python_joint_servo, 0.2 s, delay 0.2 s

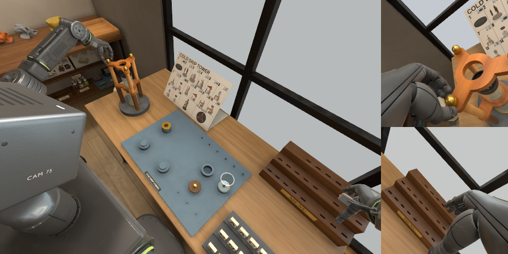R joints 130 80 -117 98 -93 66 -162, 519 -441 335, 0 0 -100, 100 0 0, 81, tips 13 -10 103, 18 89 104, 3 90 105, -11 90 102, -24 88 86. L joints 96 83 -79 68 84 -69 -1, 492 634 326, 0 1 -100, -97 -26 0, 23, tips 12 -21 105, 20 -57 105, 6 -56 105, -9 -35 48, -19 -35 44. Torso joints 752. Base. Camera 141 -205 820, 48 39 -78, 66 -75 3
right.servo_j([2.269, 1.397, -2.048, 1.703, -1.621, 1.148, -2.828])
right.gripper.move(0.081)
right.move_thumb(0.013, -0.010, 0.103)
right.move_index(0.018, 0.089, 0.104)
right.move_middle(0.003, 0.090, 0.105)
right.move_ring(-0.011, 0.090, 0.102)
right.move_little(-0.024, 0.088, 0.086)
left.servo_j([1.682, 1.457, -1.378, 1.184, 1.474, -1.210, -0.025])
left.gripper.move(0.023)
left.move_thumb(0.012, -0.021, 0.105)
left.move_index(0.020, -0.057, 0.105)
left.move_middle(0.006, -0.056, 0.105)
left.move_ring(-0.009, -0.035, 0.048)
left.move_little(-0.019, -0.035, 0.044)
torso.move(0.752)
base.move(0.000, 0.000, 0.000)

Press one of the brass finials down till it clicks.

right.servo_j([2.270, 1.398, -2.048, 1.703, -1.622, 1.149, -2.828])
left.servo_j([1.663, 1.589, -1.365, 1.395, 1.387, -1.023, 0.215])
left.gripper.move(0.032)
left.move_thumb(0.012, -0.017, 0.105)
left.move_index(0.020, -0.061, 0.105)
left.move_middle(0.006, -0.062, 0.105)
left.move_ring(-0.009, -0.035, 0.052)
left.move_little(-0.018, -0.033, 0.049)
